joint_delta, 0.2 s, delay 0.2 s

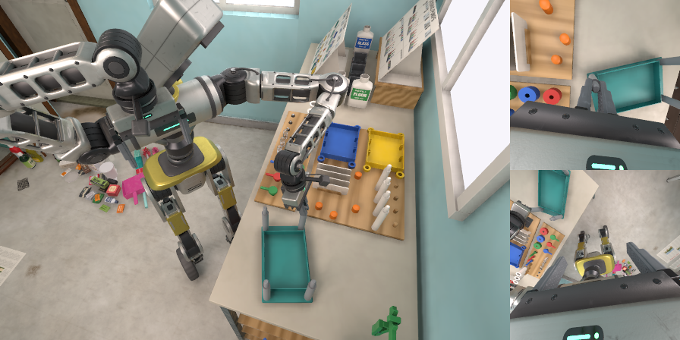R joints 156 26 -106 99 -30 98 -112, 282 -74 499, 0 0 -100, 0 -100 0, 110. L joints 89 56 -100 123 65 -84 102, 415 241 147, 26 17 -95, 55 -84 0, 13. Torso joints 467. Base. Camera 737 -102 929, -54 30 -78, 52 85 -4

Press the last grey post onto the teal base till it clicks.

R499500500501499499500500 L502500503497510499495513 B500500500
